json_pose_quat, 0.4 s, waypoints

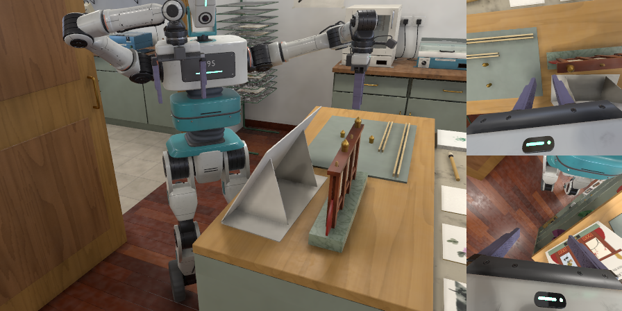R 346 -135 328, 0 0 -100, 0 100 0, 128. L 468 425 276, 1 1 -100, 78 -63 0, 43. Base. Camera 1525 -301 663, -87 24 -42, 28 96 -3
{"right": {"position": [0.346, -0.135, 0.328], "rotation": [0.000, 0.000, -1.000, -0.001], "gripper": 0.128}, "left": {"position": [0.468, 0.425, 0.276], "rotation": [0.001, -0.902, -0.431, -0.007], "gripper": 0.043}, "base": [0.000, 0.000, 0.000]}

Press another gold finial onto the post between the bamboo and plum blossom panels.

{"left": {"position": [0.352, 0.486, 0.207], "rotation": [-0.001, -0.880, -0.475, -0.002]}}
